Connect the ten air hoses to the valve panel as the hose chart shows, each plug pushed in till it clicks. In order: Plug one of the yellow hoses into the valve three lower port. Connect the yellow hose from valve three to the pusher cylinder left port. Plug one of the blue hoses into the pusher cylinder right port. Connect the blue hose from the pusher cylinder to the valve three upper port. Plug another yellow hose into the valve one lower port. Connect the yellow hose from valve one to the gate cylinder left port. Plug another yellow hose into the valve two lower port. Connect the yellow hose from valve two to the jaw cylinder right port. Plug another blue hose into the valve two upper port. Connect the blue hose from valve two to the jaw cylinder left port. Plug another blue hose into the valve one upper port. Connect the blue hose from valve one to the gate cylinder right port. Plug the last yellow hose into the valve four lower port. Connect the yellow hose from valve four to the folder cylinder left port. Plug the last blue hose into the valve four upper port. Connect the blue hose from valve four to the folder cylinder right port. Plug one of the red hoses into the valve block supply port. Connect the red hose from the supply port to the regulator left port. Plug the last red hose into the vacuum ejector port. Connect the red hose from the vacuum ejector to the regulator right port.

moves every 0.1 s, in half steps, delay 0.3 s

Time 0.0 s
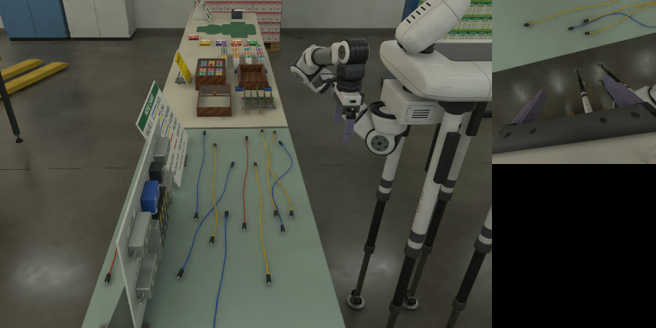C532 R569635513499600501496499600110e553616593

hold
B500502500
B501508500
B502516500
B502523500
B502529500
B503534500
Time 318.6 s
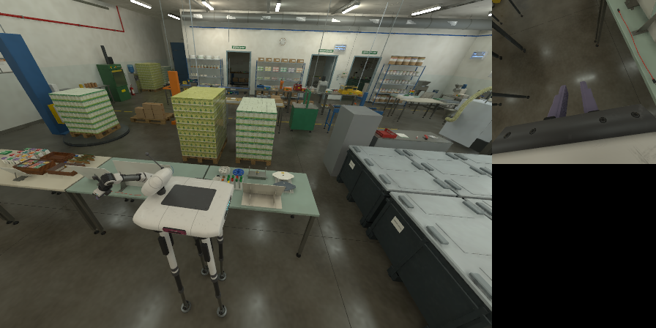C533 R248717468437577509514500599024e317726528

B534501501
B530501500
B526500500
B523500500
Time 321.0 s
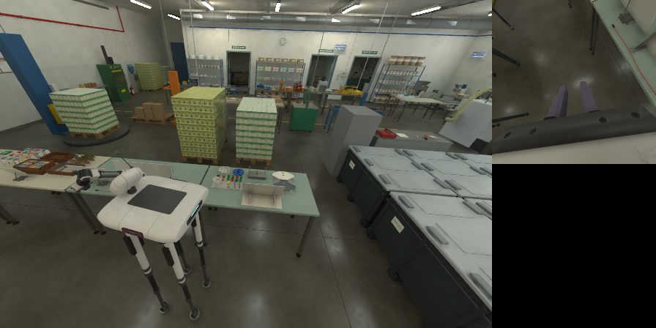C533 R209717483438577517528500596024e288726533

B524533450
B525535448
B527537446
B528538443
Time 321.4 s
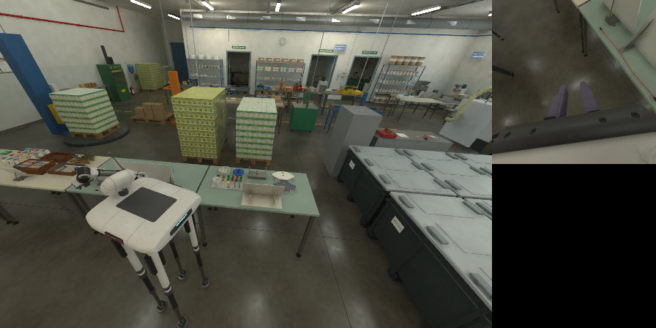C533 R203717495441577526540500591024e289726533

B529539441
B530540439
B530541438
B531542437
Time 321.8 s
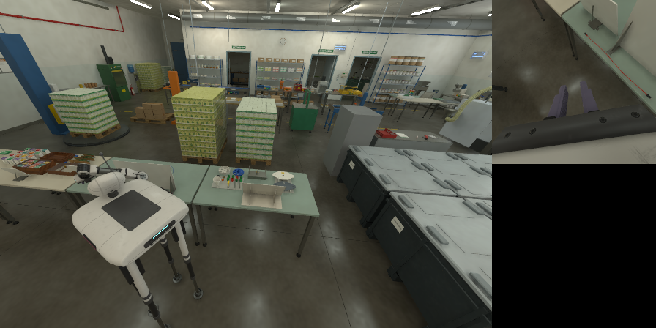C533 R199717510446577535555500583024e290726534

B532543436
B532543435
B532543435
B532543435
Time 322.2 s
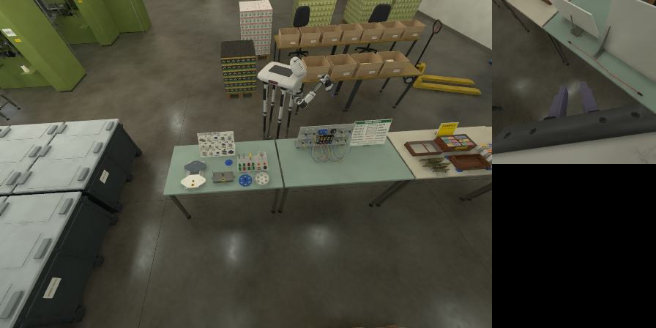C554 R746834730552577463441500419024e655843711

B532543435
B531543436
B531543437
B531542438
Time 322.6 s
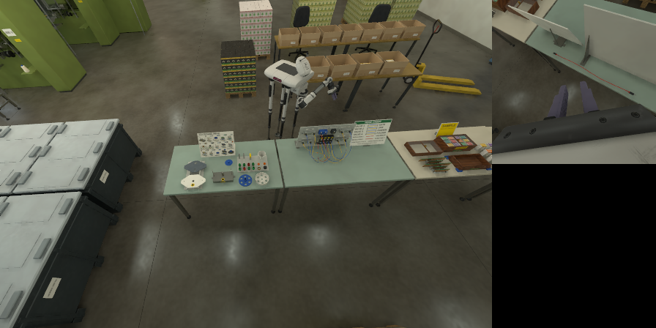C554 R747834709542577452425500434024e653843711

B530540439
B529539441
B528538443
B527537445
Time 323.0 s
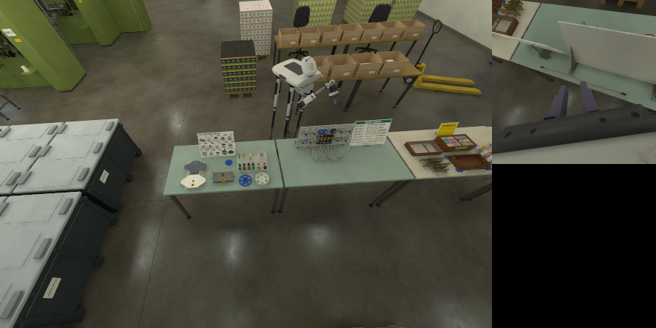C554 R744834692533577445414500450024e652843711

B525536447
B524534450
B523532453
B521529456
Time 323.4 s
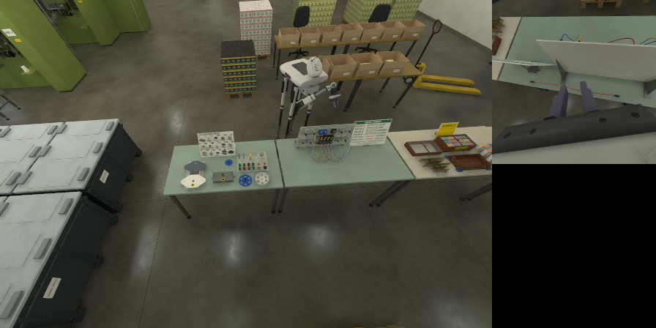C554 R738834677523577440406500465024e651843711

B519527459
B518525462
B516523466
B514521470
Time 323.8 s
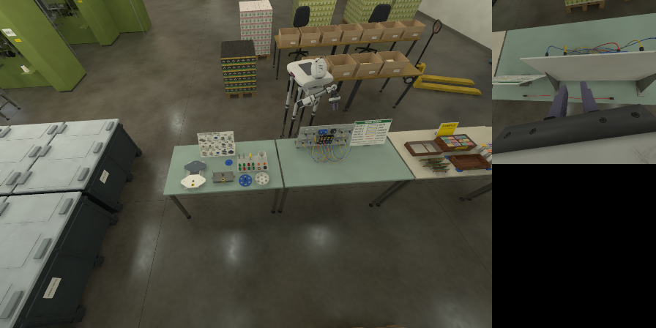C554 R733834667515577438403500477024e650843712

B512518474
B510515478
B508512482
B507510486
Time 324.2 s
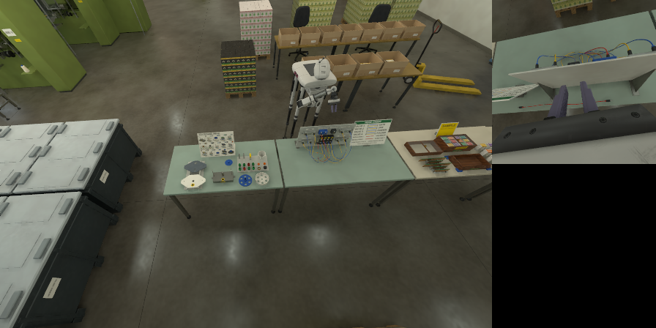C554 R726834659508577436401500487024e650843712

B505507491
B502503495
hold
hold
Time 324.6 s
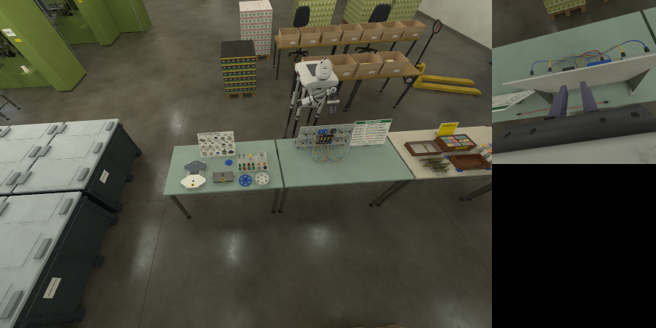C554 R724834655506577436400500492024e650843712

hold
hold
R494516501500508500500
R487534505500518500500
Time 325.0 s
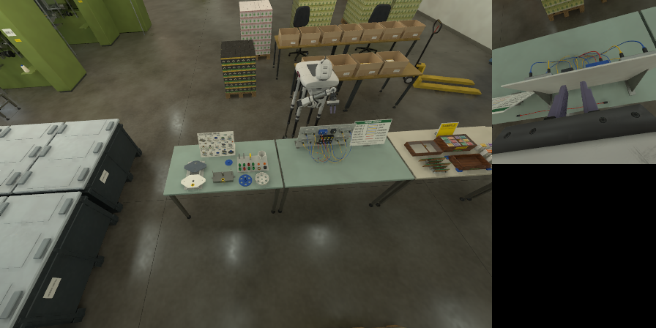C554 R723834655505577436400500492024e649843712

R481552506502526500500e482486536
R476564504502532500500e482476546
R475568507502534500500e487486531
R475570507502534500500e493498516
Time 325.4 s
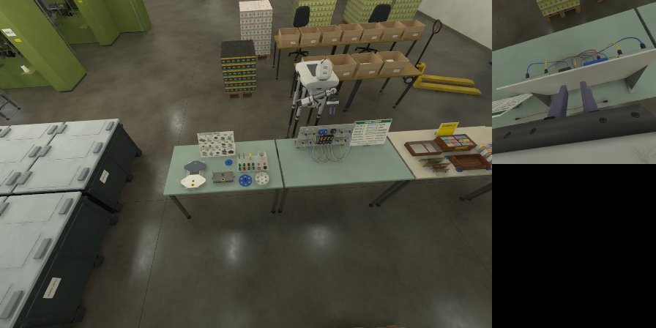C554 R721841656498577436400500504024e647842716

R475570507502534500500e496500509
R475570507502534500500e499498504
R477570508502534500500e500498500
R477574508502534500500e504500497
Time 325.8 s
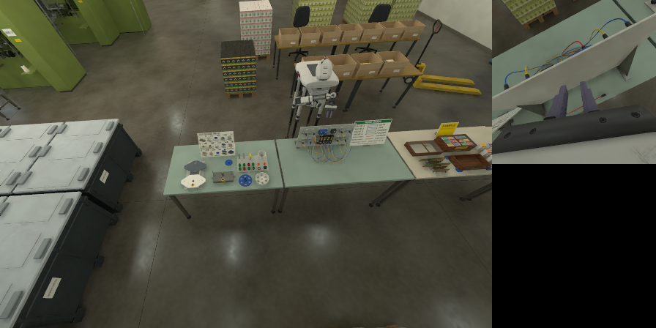C554 R716855657483578439404500527024e645841721

R475574507502534500500e505500495
R475574509502534500500
R477574508502534500500
R477576508504534499500
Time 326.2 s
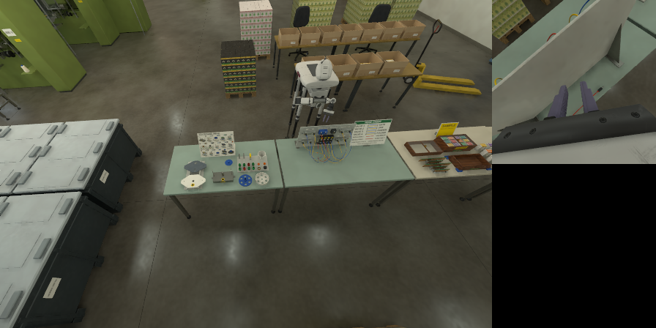C554 R710871658469579447414500551024e645841720

R477576508502536498500e507508482
R477576508502536498500e507510482
R477574508502534500500
R477574508502534500500
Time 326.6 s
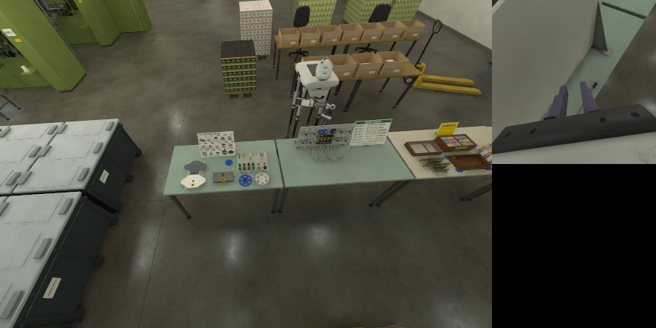C554 R705888660456580458431500572024e646842717

R477576508502534498500
R477576508502534498500e500532478
R477576508500534498500e502532479
R479580508500534498500e507514482
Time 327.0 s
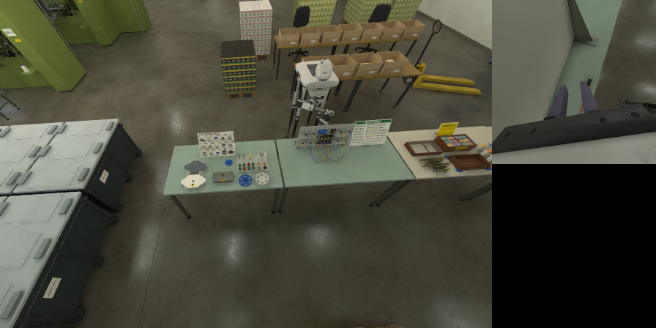C554 R700904661447580472452500588024e647848711

R479584508502534498500e511508482
R479580510502532498500e507526480
R483570509502528498500e499538484
R487554505500520498500
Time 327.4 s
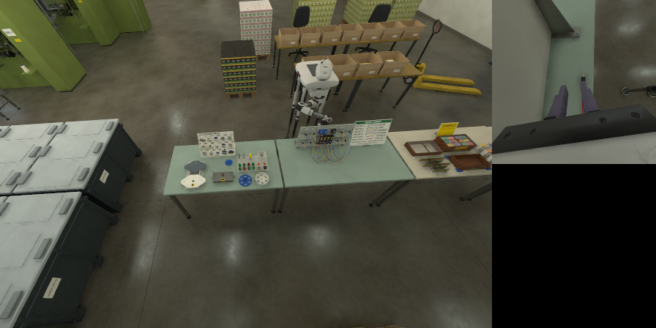C554 R694922663443581486477500597024e649852707

R493530503500510500500
hold
hold
hold
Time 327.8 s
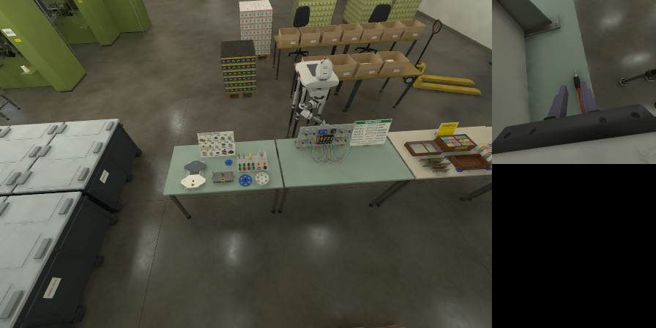C554 R690936664442582498496500600024e649859704

R490512502500500498500
R480526504
R480534504
R488532502
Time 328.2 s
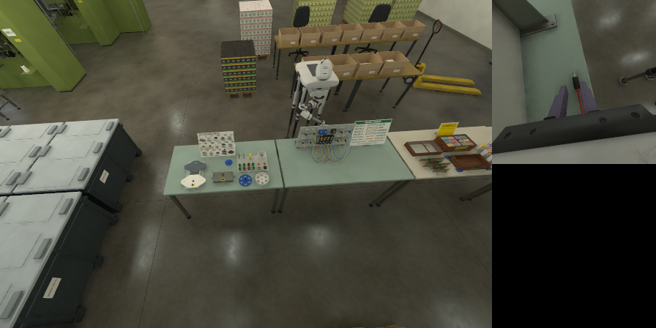C554 R690937665443582498496500600024e648859705

R496520499
R500508500
hold
hold
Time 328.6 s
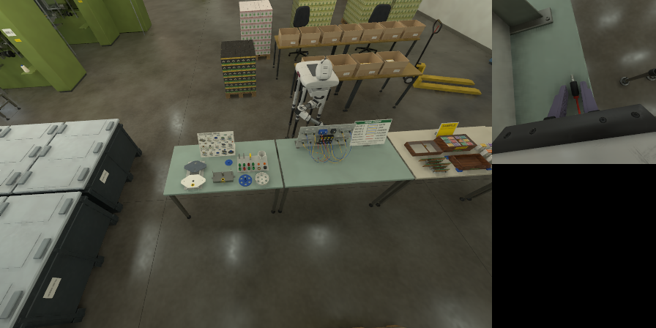C554 R687943665443582498496500600024e646863706

R500502498500498500476
R500500498
hold
hold
hold
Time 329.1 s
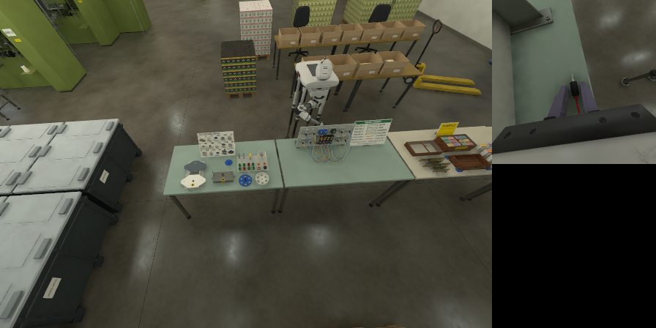C554 R687943665442582497496500600024e646863706

hold
hold
hold
R500472500e498478509
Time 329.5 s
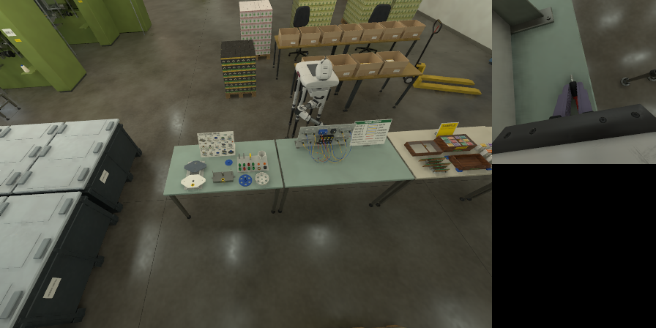C554 R687943665443582497496500600012e646863706

R500444500e499462514
R506418499500494500500e503450518
R517404495500486502500e505444517
R529404493501476504500e512444512
R537416491499468504500e518450507
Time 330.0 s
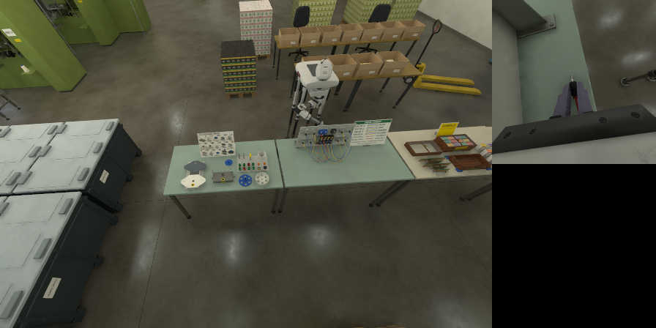C554 R687932665443582496494501600012e646856708

R543430490499464504500e519458503
R543442488499464504500
R544448488499464504500
R545450490499464504500
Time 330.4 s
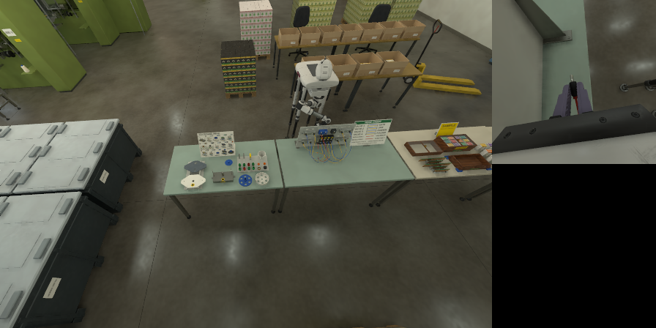C554 R695913663443580483471500596012e650845710

R545450490496464503500
R545450490496464503500
R545450490496464503500e509478506
R545450490496464503500e507484505
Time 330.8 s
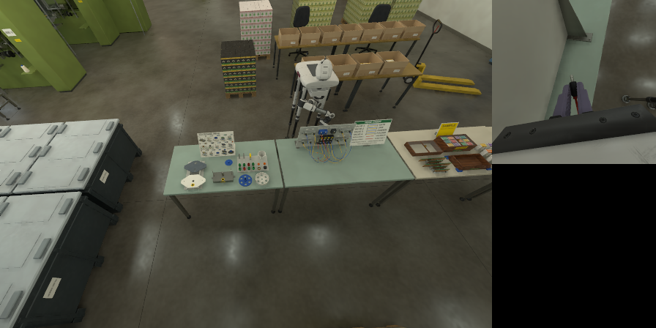C554 R704903661447579468449500586012e652840710

R545452490496464503500e499512492
R545452490496462503500e497524486
R545452490496464503500
R547450489496464503500
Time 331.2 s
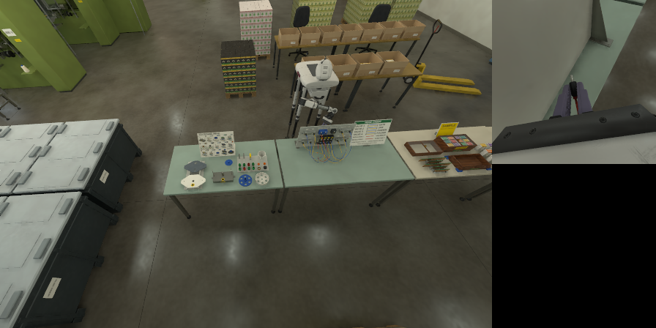C554 R716891659457576451425501566012e654838710

R547448491496464503500
R547448491494464501500
R547446491494464501500
R550444493494464501500
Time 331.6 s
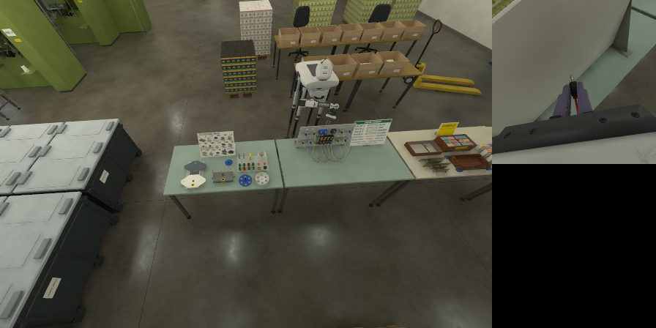C554 R725881657469574441411500546012e654839709

R552440494494464501500e506496497
R552438496494464501500e506496497
R555436498494464499500e509498492
R557432498492464500500e510500488
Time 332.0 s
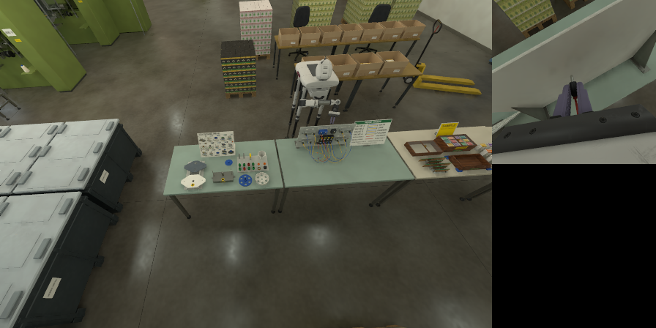C554 R736869655486571431402500520012e655839708

R559428499492464500500e519514470
R561424501491464498500e528524456
R564418502489464498500
R564414506489466498500
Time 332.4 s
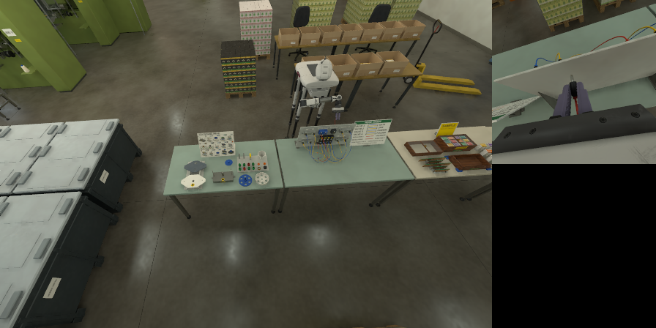C554 R748854655506568427400500492012e658839705

R565410510489468496500
R565410510489470494500e547492469
R561414511489474494500e554498463
R555420512489480494500
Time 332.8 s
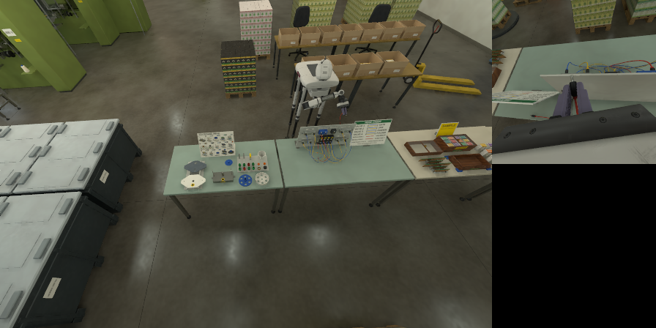C554 R764833657529561427407500464012e666839698

R547432512491484496500
R539442513493488495500e542488484
R533448512493490495500e547498477
R532450510493492497500
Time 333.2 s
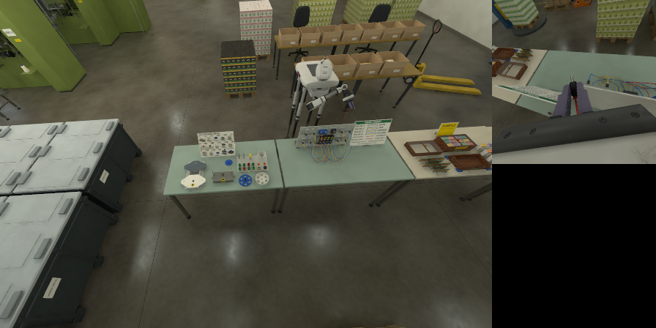C554 R775817659542555428414500450012e677836693

R533448512493492495500
R533448514493492495500
R533448512493492495500e545490492
R533450512495494495500e551492488
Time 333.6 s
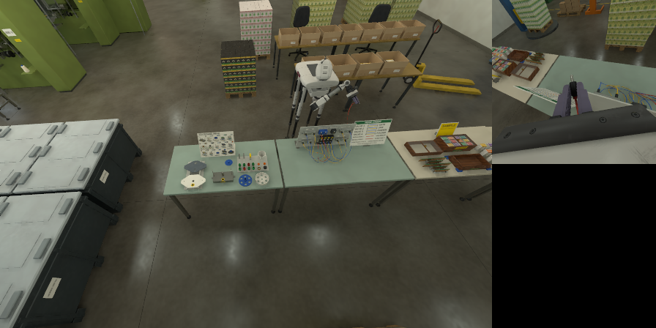C554 R782805662549551429418500443012e686833690

R533450512495494495500
R531446515493494495500e544484498
R534444516493492495500e554490494
R539442513493492495500e553486500
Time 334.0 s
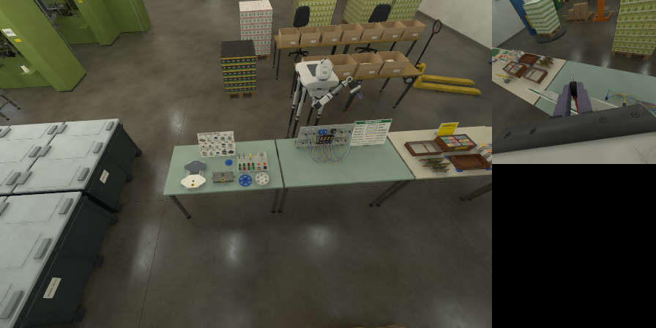C554 R789794665555546430421501439012e695830689

R539442513493492493500e557486502
R533446514493492493500e551490503
R518468509
R505490503
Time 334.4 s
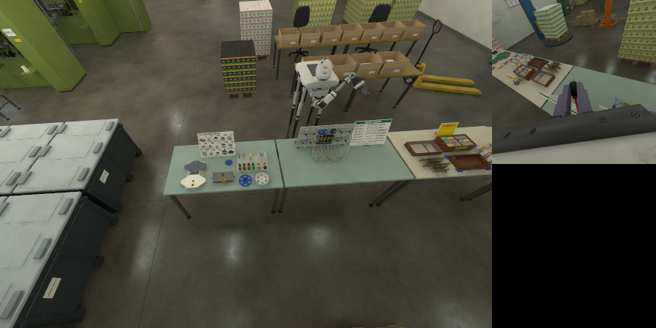C554 R797781668560540431425500434012e707827689

hold
hold
hold
hold
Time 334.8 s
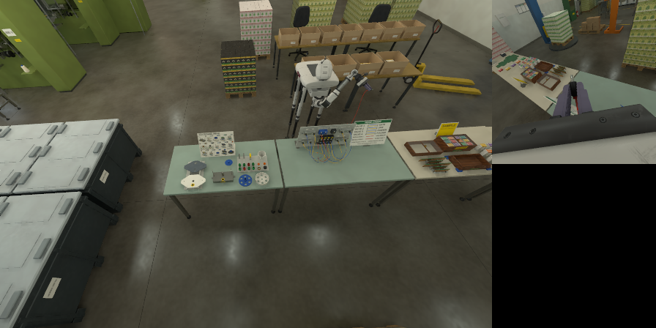C554 R800776670563537432427500432012e711826689

hold
hold
hold
hold
